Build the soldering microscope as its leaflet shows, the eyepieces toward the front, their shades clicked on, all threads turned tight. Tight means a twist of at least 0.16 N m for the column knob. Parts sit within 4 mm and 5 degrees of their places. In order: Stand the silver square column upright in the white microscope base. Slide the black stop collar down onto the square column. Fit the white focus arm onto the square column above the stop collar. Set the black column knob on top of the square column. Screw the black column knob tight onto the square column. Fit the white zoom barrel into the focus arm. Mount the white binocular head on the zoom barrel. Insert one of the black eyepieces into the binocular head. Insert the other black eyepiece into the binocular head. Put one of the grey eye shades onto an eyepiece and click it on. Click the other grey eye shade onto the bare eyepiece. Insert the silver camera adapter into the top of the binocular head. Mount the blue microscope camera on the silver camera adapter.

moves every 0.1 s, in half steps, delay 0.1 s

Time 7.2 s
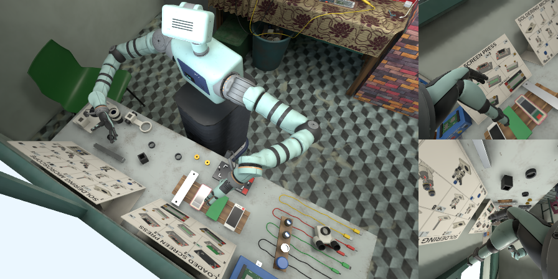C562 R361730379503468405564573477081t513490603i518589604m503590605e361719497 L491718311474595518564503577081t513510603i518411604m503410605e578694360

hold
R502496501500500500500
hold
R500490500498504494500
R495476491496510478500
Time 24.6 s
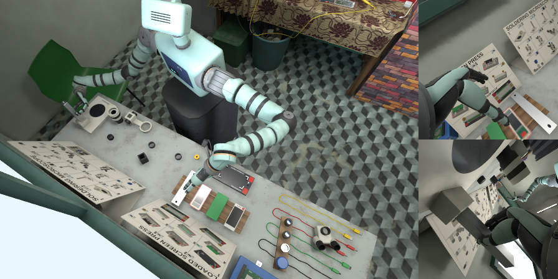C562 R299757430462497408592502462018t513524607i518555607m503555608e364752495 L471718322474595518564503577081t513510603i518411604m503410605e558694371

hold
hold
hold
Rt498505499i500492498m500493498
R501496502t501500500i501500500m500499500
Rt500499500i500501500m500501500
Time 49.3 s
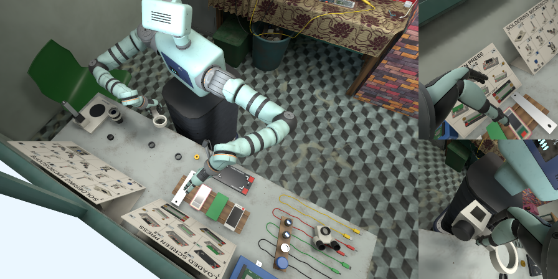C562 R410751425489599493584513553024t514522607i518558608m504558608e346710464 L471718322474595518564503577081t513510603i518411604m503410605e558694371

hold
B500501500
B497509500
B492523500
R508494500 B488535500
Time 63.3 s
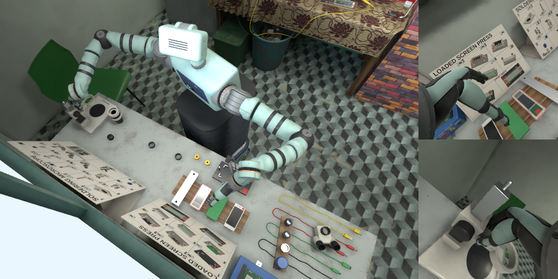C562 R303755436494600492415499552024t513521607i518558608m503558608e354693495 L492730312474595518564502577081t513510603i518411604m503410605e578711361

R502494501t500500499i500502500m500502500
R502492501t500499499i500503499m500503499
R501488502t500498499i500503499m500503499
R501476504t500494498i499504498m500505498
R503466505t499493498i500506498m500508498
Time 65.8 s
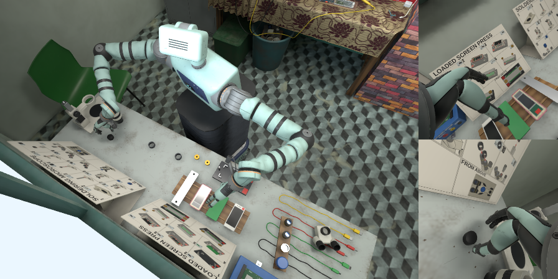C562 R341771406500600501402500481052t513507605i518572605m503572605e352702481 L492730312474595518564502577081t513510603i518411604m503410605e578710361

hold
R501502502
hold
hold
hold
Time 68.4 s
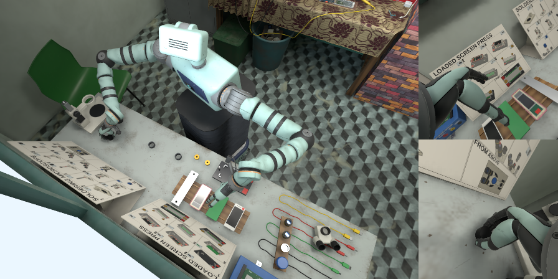C562 R340783406499600500402499480028t515519605i518561605m503560606e352709478 L492730312474595518564502577081t513510603i518411604m503410605e578710361

Rt501519495i499490499m501491498
Rt501521495i499488498m501489497
Rt500522494i499487496m501488495
Rt500523494i499486496m501487494
hold
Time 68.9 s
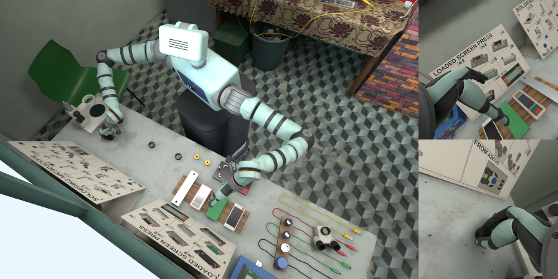C562 R340783406499600500402499480026t515521606i518559606m504559606e352709478 L492730312474595518564502577081t513510603i518411604m503410605e578710361

hold
R501474502
R496446501499500498500e499466504
R480426495503496495500
R465416486505492495500
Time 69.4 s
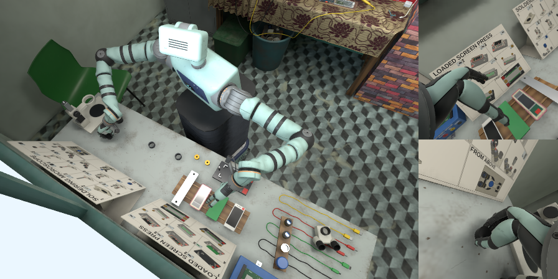C562 R340778405500600500402500480026t515519606i518558606m504558605e352706479 L492730312474595518564502577081t513510603i518411604m503410605e578710361

R457418485505492495500
R455426485506490492500
R456432489506486492500
R457434493504484493500
R458438497502484493500
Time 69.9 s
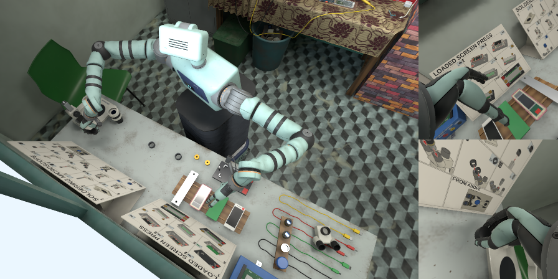C562 R329757401506600506405508471026t515519606i518558606m504558605e353696480 L492730312474595518564502577081t513510603i518411604m503410605e578710361

R463442500502482493500
R464444503500480494500
R467446507498478494500
R468448511499478496500
R469450515499476496500
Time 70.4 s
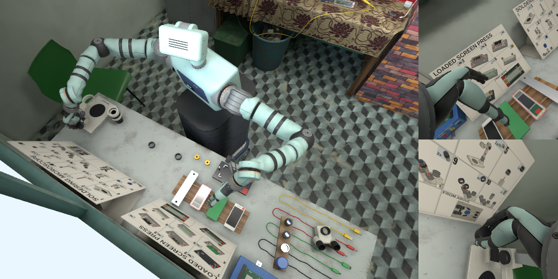C562 R318742401512599509413515454026t515519606i518558606m504558605e353692481 L492730312474595518564502577081t513510603i518411604m503410605e578710361

R472452518497474497500
R474454519495474497500
R477458521495474497500
R478460525496472499500
R478462527494470502500
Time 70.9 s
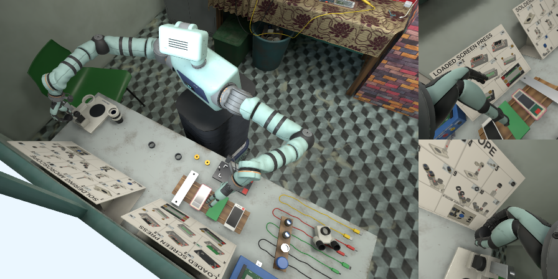C562 R310729405513599509427516433026t515519606i518558606m504558605e353691484 L492730312474595518564502577081t513510603i518411604m503410605e578710361

R481464528494470502500
R482466532494468502500
R482468534492468502500
R485472535492466502500
R485476537493466504500
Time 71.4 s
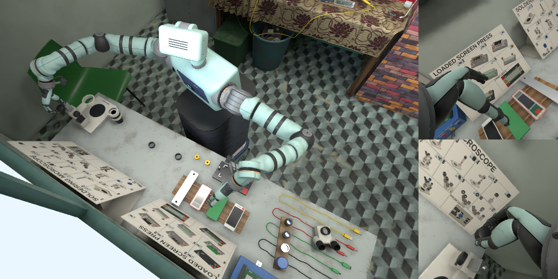C562 R304720413509599507450511414026t515519606i518558606m504558605e353691488 L492730312474595518564502577081t513510603i518411604m503410605e578710361

R486478539491466506500
R486482539491466506500
R486490541493466506500
R488500540493466506500
R492518531493474506500
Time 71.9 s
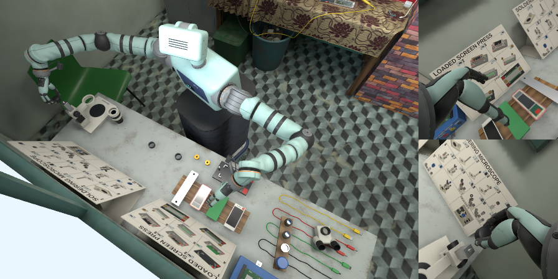C562 R300715423503600501481502402026t515519606i518558606m504558605e353692491 L492730312474595518564502577081t513510603i518411604m503410605e578710361

R495534522497484505500
R499532513
R501522504
R502510501
R502502501499500498500e498496494
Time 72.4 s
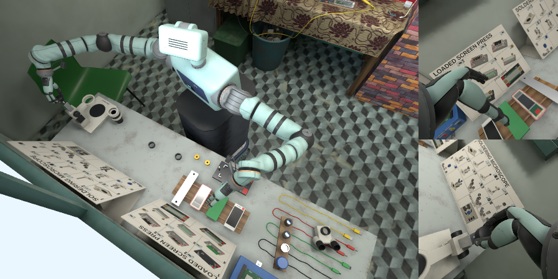C562 R298723428499600499495499400026t515519606i518558606m504558605e353697495 L492730312474595518564502577081t513510603i518411604m503410605e578710361

hold
hold
hold
hold
R502498501
R502500501504500499500
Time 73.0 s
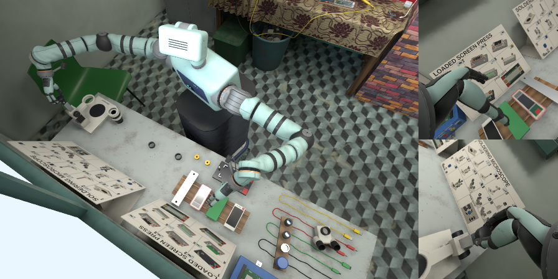C562 R298724428500600498495498400026t515519606i518558606m504558605e353696495 L492730312474595518564502577081t513510603i518411604m503410605e578710361

R500504500509500494500
R502504499508500492500
R502500499505500497500
hold
hold
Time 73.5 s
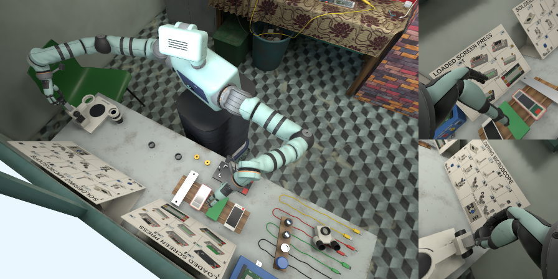C562 R298725428505600504495504400026t515519606i518558606m504558605e353696490 L492730312474595518564502577081t513510603i518411604m503410605e578710361

hold
hold
hold
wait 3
R505496503
hold
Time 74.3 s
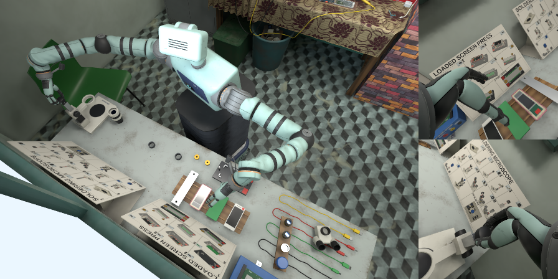C562 R298725428504600504495504400026t515519606i518558606m504558605e353696490 L492730312474595518564502577081t513510603i518411604m503410605e578710361

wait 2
R502498501
R502500501
R502500501
R502500501
R502502501
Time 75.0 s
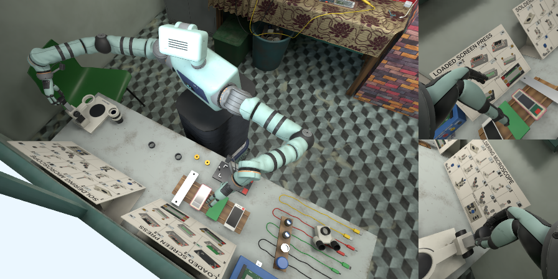C562 R299725428504600504495504400026t515519606i518558606m504558605e353696491 L492730312474595518564502577081t513510603i518411604m503410605e578710361

R502502501
R502502501
hold
R501500502
hold
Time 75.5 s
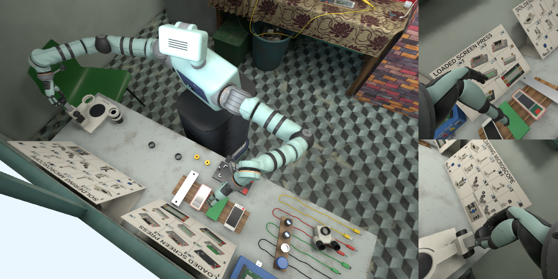C562 R299726428504600504495504400026t515519606i518558606m504558605e353696491 L492730312474595518564502577081t513510603i518411604m503410605e578710361

hold
hold
R503500503500516500500
R503502503502536501500
R503500503502564501500
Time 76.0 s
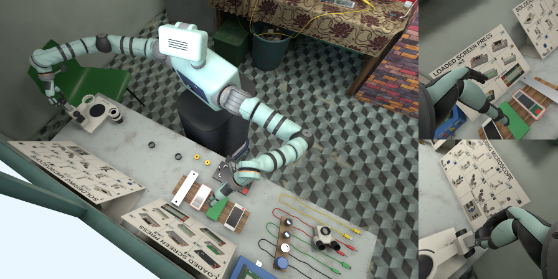C562 R299727428505600504486505401026t515519606i518558606m504558605e353697493 L492730312474595518564502577081t513510603i518411604m503410605e578710361

R502498501503588503500
R502498501505600505500
R502500501505602505500
R502500501503602505500
R502500499503602503500
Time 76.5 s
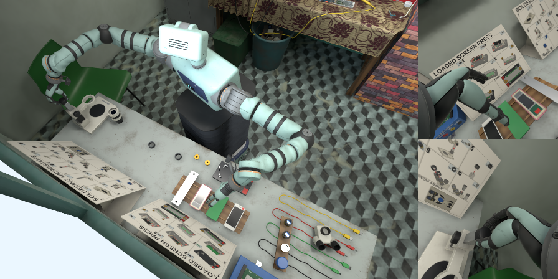C562 R299727428505600504415507447026t514519606i518558605m504558605e355691502 L492730312474595518564502577081t513510603i518411604m503410605e578710361

R502500499505604503500t498511497i500500499m499500501
R501500502507604504500t499516494m498500502e493482421
R501500502507602504500t499518493
R501498502507602504500t501519492i499497500m499495500
R501498502507604504500t502522491i499492500m500491498
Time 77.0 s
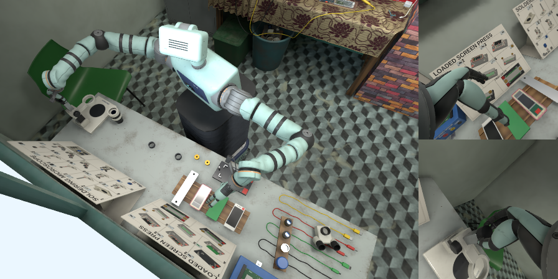C562 R299728428505600503409504542027t512523604i518562605m502562607e354686486 L492730312474595518564502577081t513510603i518411604m503410605e578711361

R502498501507596504500t502523492i498487499
R503496503505558503500
R503494503502520501500
hold
R503496505
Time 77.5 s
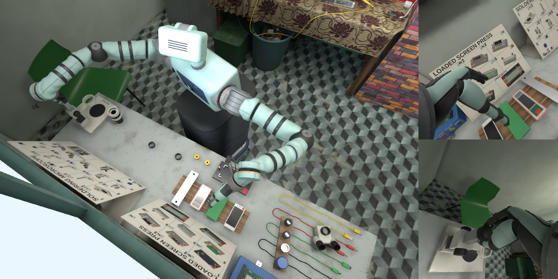C562 R298727427504600504446499584026t513525604i517563607m501563607e357685465 L492730312474595518564502577081t513510603i518411604m503410605e578711361

R503496505499498498500t501517494i499490498m501493498
R503496505499490498500t500506499i500497500m500498500
R503496505498476499500t500499500i500501500m500501500
R503498505497444497500i500501500m500502500
R501498504497414495500t499499500i500502500m500503500
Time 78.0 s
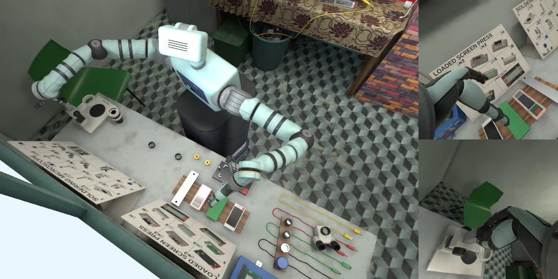C562 R299727427504600504434500575028t514523604i517564607m501563608e356685468 L492730312474595518564502577081t513510603i518411604m503410605e578711361

R501498504495400495500t499498500i500502500m500503500
R501498504493396496500t499494500i500504499m500505499
R501496504493398496500t499490500m502503498e504510584
R501496502495398495500t499492500i500501499m502501498
R501494502495396495500t500496500i501499499m502499499
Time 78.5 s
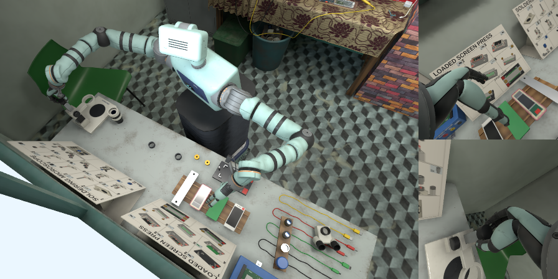C562 R299728428505600504401505490040t513516604i517568606m502568606e355688493 L492730312474595518564502577081t513510603i518411604m503410605e578710361

R501496502493396496500t500499500m501498499
R499496502493398496500i500498500
R499496504493398496500i500499500
R499496502493398496500
R499496502493400496500
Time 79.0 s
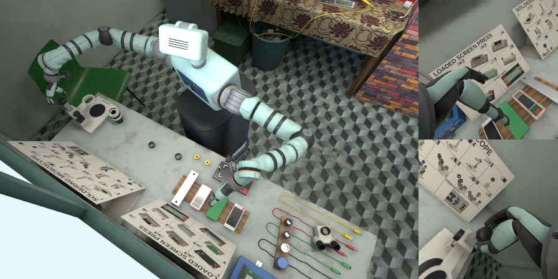C562 R299727428505600505453507412040t513513604i518566605m503566605e355693501 L492730312474595518564502577081t513510603i518411604m503410605e578710361

R501498502495412497500
R502496499495424497500
R502496499497436497500
R504498501500462500500
hold
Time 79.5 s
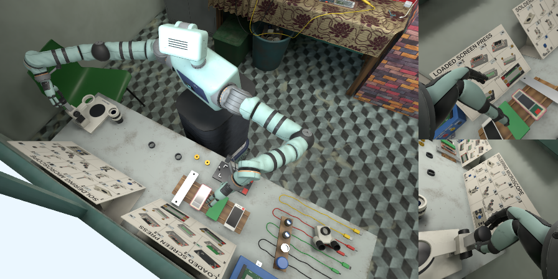C562 R298727428505600503524502403040t513513604i518566605m503566605e353697478 L492730312474595518564502577081t513510603i518411604m503410605e578710361

hold
hold
hold
hold
hold
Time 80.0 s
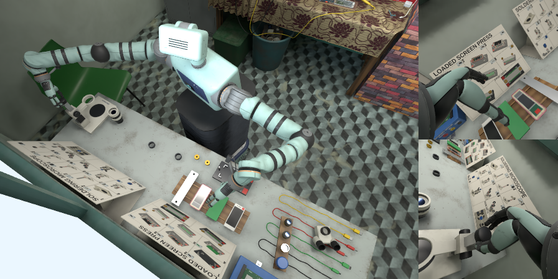C562 R298727428504600504526503404040t513513604i518566605m503566605e353696475 L492730312474595518564502577081t513510603i518411604m503410605e578710361

hold
R503500505495502503500t500505500i500495500m500495500
R504500507492506508500e492526554
R503498505493514506500i500495500e497526551
R501496504497528503500t500504500i500496500m500495500
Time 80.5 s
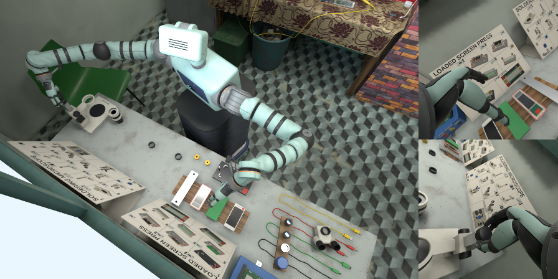C562 R299728428501600501523501403033t513517604i518562605m503562605e352699482 L492730312474595518564502577081t513510603i518411604m503410605e578710361

R501496502498558501500t501500500i500499500m501500500
R502496501500586500500t501515497i500490498m501496499
R503496503500596500500t503529490i499481494m501492497
R503496503498600501500t504536485i499477491m500489496
R502496501498600501500t505531488i499479493
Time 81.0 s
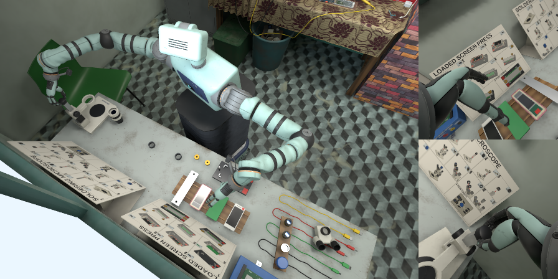C562 R298728428500600501463501407027t511520604i518559605m504560605e354698501 L492730312474595518564502577081t513510603i518411604m503410605e578710361

R502496499498600501500t505528490m500489497
R502496499500600500500t506524492i498482495m500490498
R502496501500600500500t505519495i498486497m500493499
R501498502500602500500t505514497i498490498m500495499
R501498502502602499500t503510498i500492498m500497499
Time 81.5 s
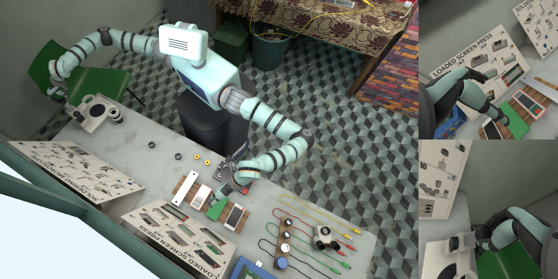C562 R299728428501600499401501486026t512520604i518559606m503559605e355693501 L492730312474595518564502577081t513510603i518411604m503410605e578710361

R500498500502602501500t502507498i500494498m500498499
R500498500504600501500t501506499i500495499m500499500e501480402
R501498502504600499500t501505499i499496499
R502496501502594501500t501509498i499493498m500498499
R502494501502558501500t502516496i499489497m501495498e514482428
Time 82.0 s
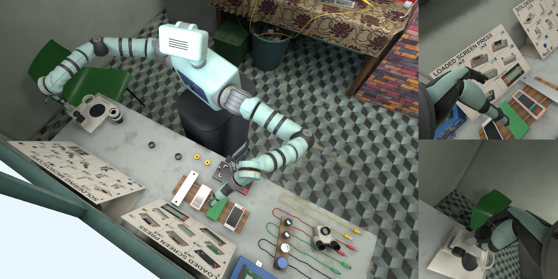C562 R298728428501600499426502567028t513518604i518560605m503559605e354689478 L492730312474595518564502577081t513510603i518411604m503410605e578710361

R502494501502520501500t502519495i500487497m501494498
Rt503521494i500485496m501493498
Rt503522494m500493498
R501496504t503521494i499485496
Rt503519494m500494498
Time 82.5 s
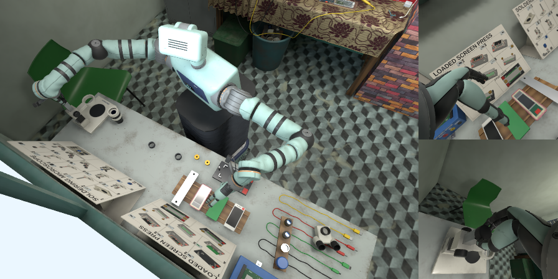C562 R298728428500600500445500584026t513520604i519559605m504558605e356686470 L492730312474595518564502577081t513510603i518411604m503410605e578711361

R502496501500496500500t501510498i499493499m500497499
R502496501500486500500t500499500i501500500m501500500
R501496504500460500500i500501500m500501500
R501498504499424498500t500498500i500501500m500502500
R501498504498402499500t499498500i500502500m500502500
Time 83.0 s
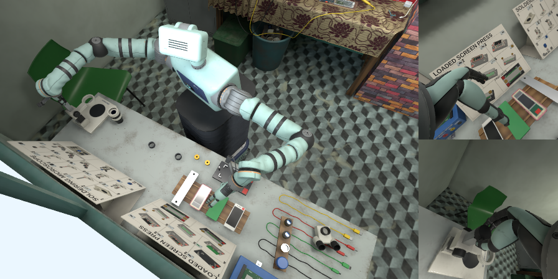C562 R299728428501600500427500569030t513518604i519561605m504560605e355686474 L492730312474595518564502577081t513510603i518411604m503410605e578710361

R501496504498396501500t499497500i500502500m500503500
R501496502498394501500t499495500i500504500m500505500
R501498502498394499500t500496500
R501498502498394499500i499502500
R501496504498394501500t500499500
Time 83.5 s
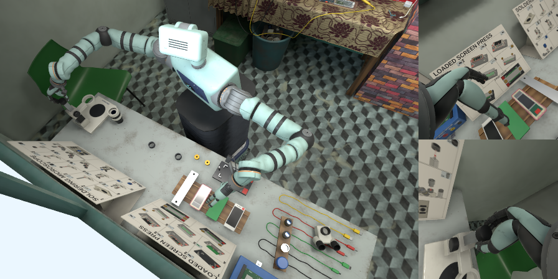C562 R299728428501600501403501475039t512513604i518565606m503565605e355691499 L492730312474595518564502577081t513510603i518411604m503410605e578710361

R501496504496396501500
R499496502496396499500
R499498502498396499500
R498498501498394499500
R500498500498404499500
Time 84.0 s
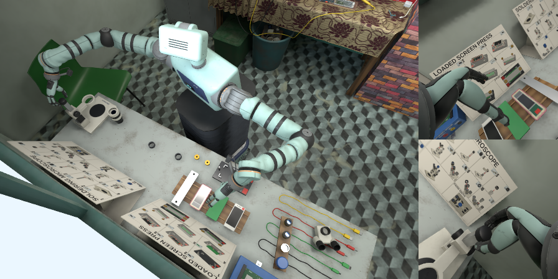C562 R299727428500600501460501408040t513513604i518566605m503566605e355697503 L492730312474595518564502577081t513510603i518411604m503410605e578710361

R502498499498422499500
R502498501500432500500
R504496501502444501500
R506498500502470499500
R506498500502490499500
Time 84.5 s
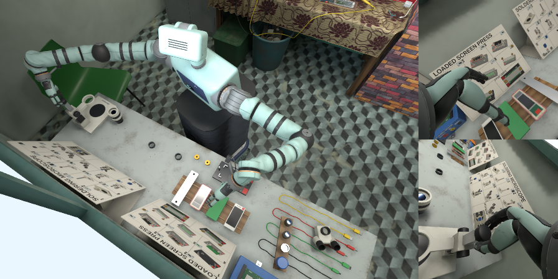C562 R298727428500600499535499406040t513513604i518566605m503566605e353698478 L492730312474595518564502577081t513510603i518411604m503410605e578710361

hold
hold
hold
R505498503500504500500t500502500i500498500m500499500
R505498503500506500500t500505500i500495500m500495500
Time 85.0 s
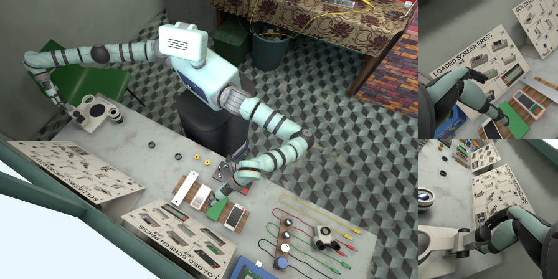C562 R298728428500600500536500407040t513513604i518566605m503566605e353697474 L492730312474595518564502577081t513510603i518411604m503410605e578710361

R503498503500514500500t500505500i500495500
R501496504500528500500t500505500i500494500m500495500
R501496504500558500500t500504500m500496500e497524583
R503496503500586500500t501510498i500493498m500497499
R503496503498598501500t503525492i499484495m500493497
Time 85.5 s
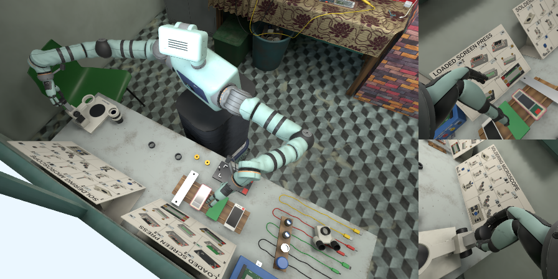C562 R298728428500600501511501401030t512517605i518560606m503560605e352701489 L492730312474595518564502577081t513510603i518411604m503410605e578710361

R504496501498600501500t505533487i499478492m500490496
R504496501498600501500t504528490i499481494m500492498
R502496499498600501500t504526491i499480494m501491498
R502496499498600501500t504523493i500483495m501492498
R502496499498602501500t504518495i500486496m501494498
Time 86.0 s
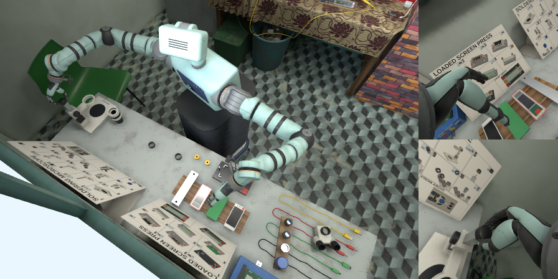C562 R299728428501600501419501441026t511520604i517559605m503559605e355696505 L492730312474595518564502577081t513510603i518411604m503410605e578710361

R501496502500602500500t503513497i500490498m500496499
R501496502500602500500t503509498i499492498m500497499
R502496499502602501500t502507499i499494499m500498500
R502496499502600501500t502505499i499495499m500499500
R500498500502600499500t502507499i499494499e504472400
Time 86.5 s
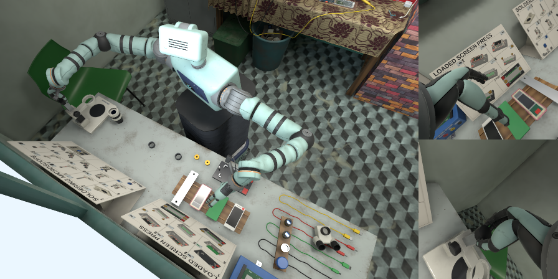C562 R299728428501600499406501533028t512519604i518559605m504559605e353693491 L492730312474595518564502577081t513510603i518411604m503410605e578710361

R500496500502594499500t502510498i499492498m500497499
R502494501502558501500t502513497i499490498
R502494501502520501500t503514497m500496499
Ri500489498
hold
